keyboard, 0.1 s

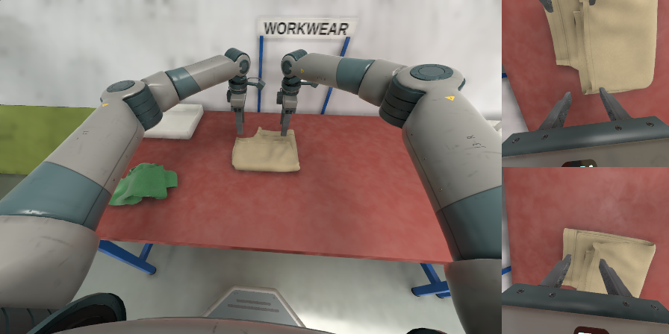R 145 428 638, 1 100 10, -7 10 -99, 69. L -45 428 650, 0 99 10, -7 10 -99, 70. Base. Head 5 47. Camera 520, 0 73 68, 100 0 0

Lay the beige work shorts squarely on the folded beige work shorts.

R> d1 r3 s15 i1 L> r3 s15 i1
